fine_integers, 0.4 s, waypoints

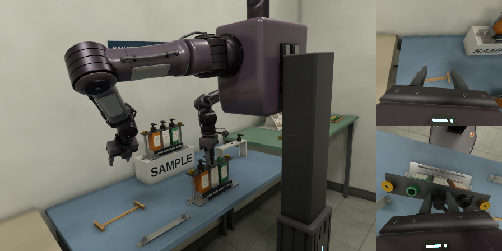R 359 -70 158, 0 -1 -100, -30 96 0, 34. L 506 314 245, 64 -9 -77, -14 -99 0, 60. Base. Camera -396 737 589, 72 -65 -22, -68 -73 -7
35873,-6984,15807,4707,-31035,85,3351,50560,31433,24546,29037,-2051,10547,5967,0,0,0

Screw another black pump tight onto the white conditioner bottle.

35926,-7008,18194,4406,-31091,-42,4397,50535,31436,24509,29054,-2062,10541,5967,-2,1,-1
